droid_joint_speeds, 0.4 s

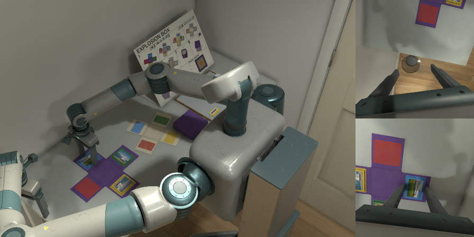R joints 82 -7 -100 61 -93 78 -22, 643 139 14, 0 0 -100, 100 1 0, 67. L joints 103 68 -112 103 -87 80 -35, 555 467 120, 0 0 -100, -94 -35 0, 110. Torso joints 692. Base. Camera -356 746 1431, 44 -52 -73, -77 -64 0

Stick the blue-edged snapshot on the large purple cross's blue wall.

[0.03, 0.01, 0.02, 0.04, 0.02, 0.02, 0.02, 0.48, 0.00, 0.00, 0.00, 0.00, 0.00, 0.00, 0.00, 0.14, 0.000, 0.000, 0.000, 0.000]
